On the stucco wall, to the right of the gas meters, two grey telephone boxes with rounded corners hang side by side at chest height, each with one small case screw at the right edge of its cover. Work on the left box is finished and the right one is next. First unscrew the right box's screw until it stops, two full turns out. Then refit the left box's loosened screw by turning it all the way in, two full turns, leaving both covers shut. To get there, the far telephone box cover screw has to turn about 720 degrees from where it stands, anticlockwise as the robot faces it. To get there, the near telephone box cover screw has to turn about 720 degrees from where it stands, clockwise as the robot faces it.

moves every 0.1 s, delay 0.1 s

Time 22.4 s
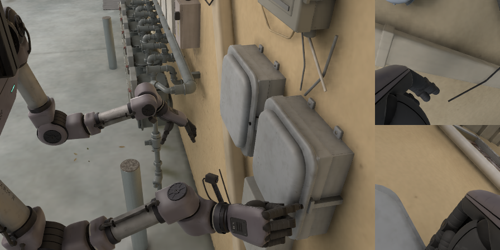C535 R554637372598499520516444419000t521544580i520544623m505543575r489540566l473537559e424662367 L489700513500600500402500481096t515512623i526394624m505394625r484394622l460398603e391664482

R508501501465501494500i501507503
R508501500465500494500
R508500500463500494500i501508503
R508499500461501494500i501508503
R508499500458501493500i501509503
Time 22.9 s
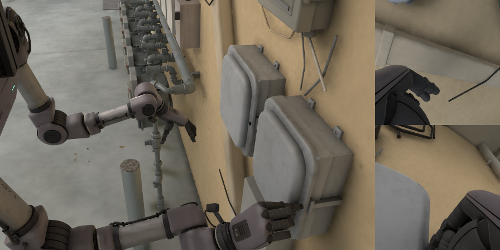C535 R554636372598499520506405470000t521544580i520545624m505543575r489540566l473537559e426661367 L489700513500600500402500481096t515512623i526394624m505394625r484394622l460398603e391664482

R509498500452500491500
R509498500448500490500i501509503
R509497500445500490500
R509497501444500490500i501509503
R508497501445500490500
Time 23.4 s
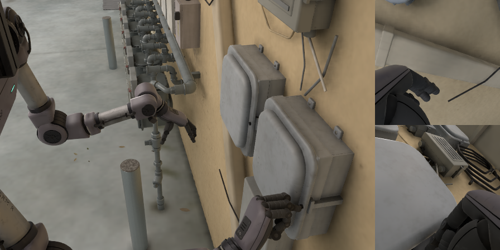C535 R554635372598500520489418555000t521544580i520546624m505543575r489540566l473537559e431658351 L489700513500600500402500481096t515512623i526394624m505394625r484394622l460398603e391664482

R508498502446500489500
R508498502446500489500
R508498502451501490500
R508499501461501492500i501510503
R507499501477500496500i501510503
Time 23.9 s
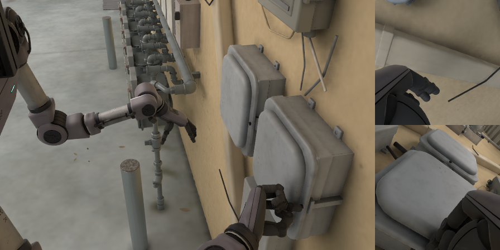C535 R554634373598500520480497598000t521544580i520545624m505543575r489540566l473537559e436651333 L489700513500600500402500481096t515512623i526394624m505394625r484394622l460398603e391664482

R504499499494500499500i501511503
R500500499504500500500
R495500499506500501500i501511503
R492500499510500502500
R490500499518500503500i500506502
